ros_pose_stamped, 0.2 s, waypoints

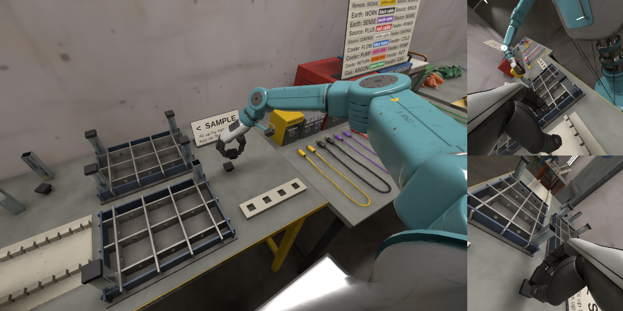R 555 -302 127, 6 -9 -99, 38 92 -6, 30, tips 16 24 124, 21 70 125, 4 70 125. L 459 318 226, 0 0 -100, 0 100 0, 46, tips 15 -16 124, 21 -77 125, 4 -77 126. Base. Head -31 44. Camera 110 -42 612, 62 -37 -70, -51 -86 0
right_pose: {position: {x: 0.5551, y: -0.3021, z: 0.1265}, orientation: {x: 0.194, y: 0.979, z: -0.040, w: 0.039}}
right_gripper: {position: 0.0302}
right_thumb: {thumb_x: 0.0155, thumb_y: 0.0244, thumb_z: 0.1242}
right_index: {index_x: 0.0208, index_y: 0.0695, index_z: 0.1254}
right_middle: {middle_x: 0.0039, middle_y: 0.0697, middle_z: 0.1251}
left_pose: {position: {x: 0.4595, y: 0.3180, z: 0.2261}, orientation: {x: -0.002, y: 1.000, z: 0.000, w: 0.002}}
left_gripper: {position: 0.0462}
left_thumb: {thumb_x: 0.0147, thumb_y: -0.0161, thumb_z: 0.1241}
left_index: {index_x: 0.0212, index_y: -0.0773, index_z: 0.1254}
left_middle: {middle_x: 0.0037, middle_y: -0.0774, middle_z: 0.1256}
base: {forward: 0.0000, left: 0.0000, turn_left: 0.000}
head: {pan: -0.537, tilt: 0.769}

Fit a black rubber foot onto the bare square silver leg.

right_pose: {position: {x: 0.5589, y: -0.2547, z: 0.1516}, orientation: {x: 0.133, y: 0.987, z: -0.062, w: 0.060}}
right_gripper: {position: 0.0154}
right_thumb: {thumb_x: 0.0173, thumb_y: 0.0471, thumb_z: 0.1173}
right_index: {index_x: 0.0203, index_y: 0.0539, index_z: 0.1213}
right_middle: {middle_x: 0.0043, middle_y: 0.0604, middle_z: 0.1223}
left_pose: {position: {x: 0.4594, y: 0.3180, z: 0.2260}, orientation: {x: -0.002, y: 1.000, z: -0.001, w: 0.002}}
left_gripper: {position: 0.0463}
left_thumb: {thumb_x: 0.0148, thumb_y: -0.0162, thumb_z: 0.1242}
left_index: {index_x: 0.0211, index_y: -0.0768, index_z: 0.1253}
left_middle: {middle_x: 0.0037, middle_y: -0.0773, middle_z: 0.1256}
base: {forward: 0.0000, left: -0.0002, turn_left: -0.001}
head: {pan: -0.535, tilt: 0.769}
